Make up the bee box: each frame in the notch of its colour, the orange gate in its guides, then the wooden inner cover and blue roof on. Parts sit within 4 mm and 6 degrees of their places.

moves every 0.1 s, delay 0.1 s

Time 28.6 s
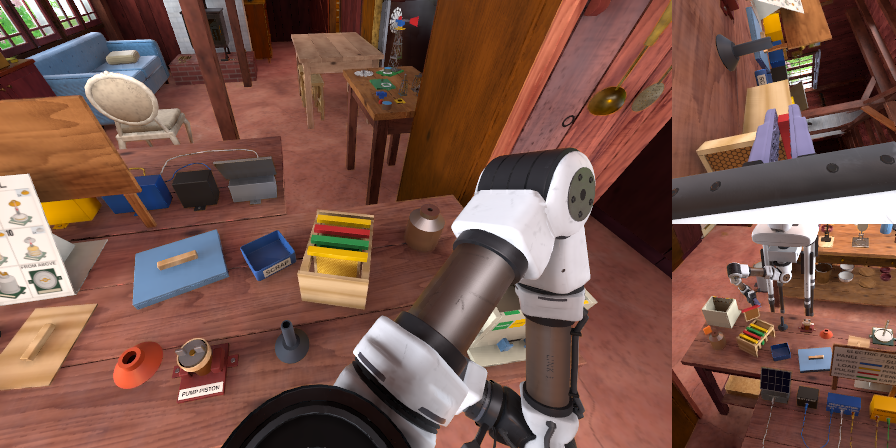C544 R525622297417500555501400500013e554546309

R500505500
R500507500
R500506500500500500514
R500503500
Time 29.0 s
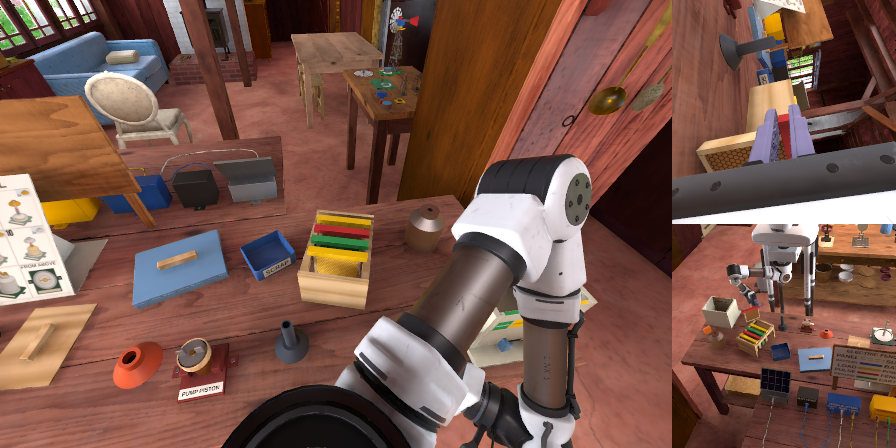C544 R525624297417500555501400500013e555548310

hold
hold
hold
hold
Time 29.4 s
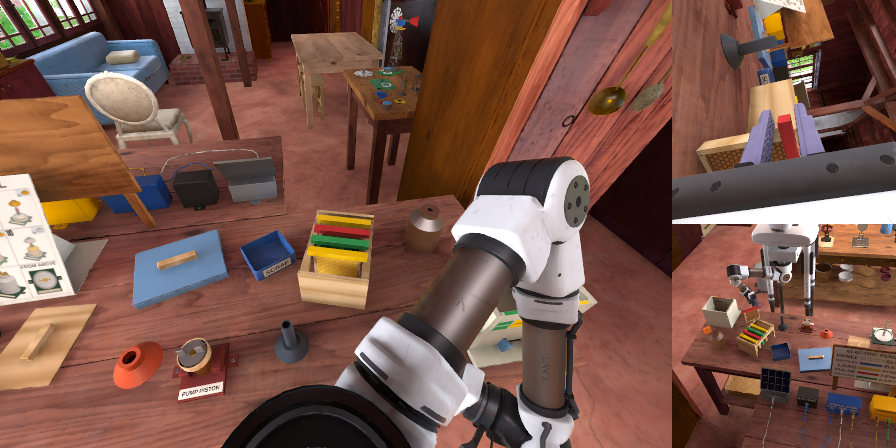C544 R525624297417500555501400500027e555549310

hold
hold
R511499490
R521498482499500499500e514498485
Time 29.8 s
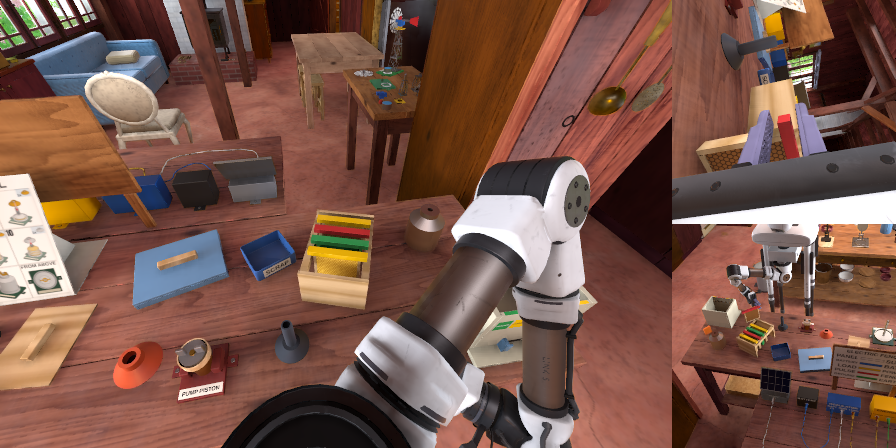C544 R525624296416500555501400500027e555549310

R518493485494501493500e501481489
R509488493489501486500e477470505
R503488499487501482500e458472522
R501489501486501480500e447480530
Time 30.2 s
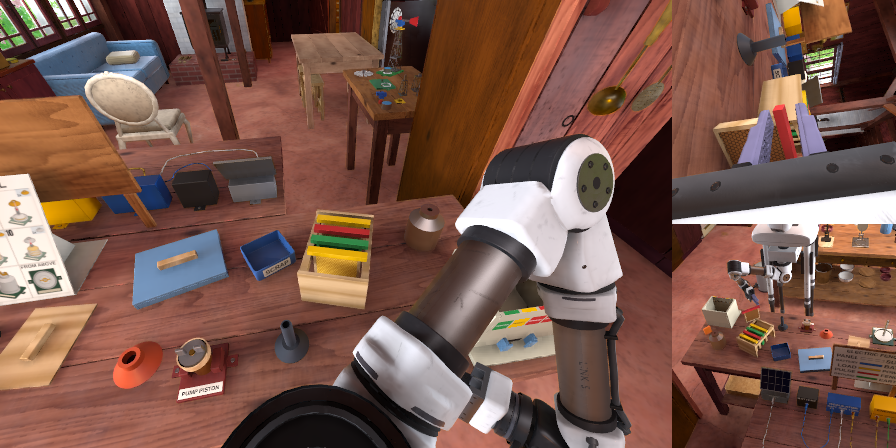C544 R532620291418518555487402512027e554542308

R502490502485501480500e441487532
R502490503485501480500e438488527
R502491506485501480500e434495526
R502492508485501480500e430500523
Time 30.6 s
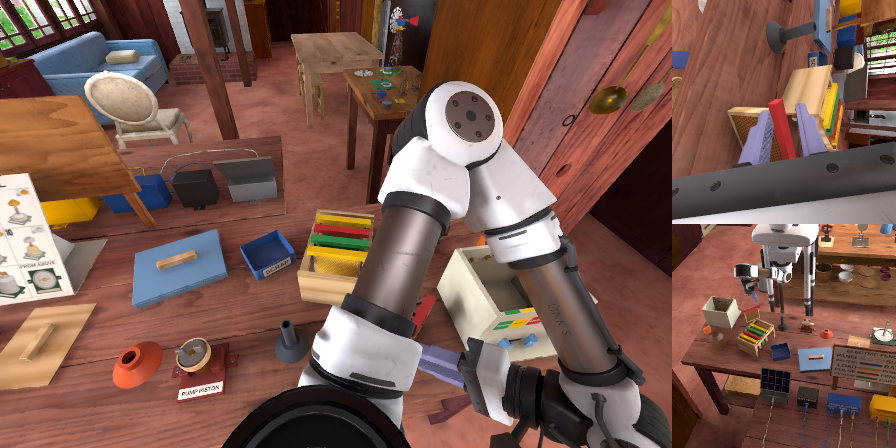C544 R532616292430553548458415533027e529535320

R502494510485501480500e428502516
R503497512485501480500
R503499513485501480500
R503500513485501479500
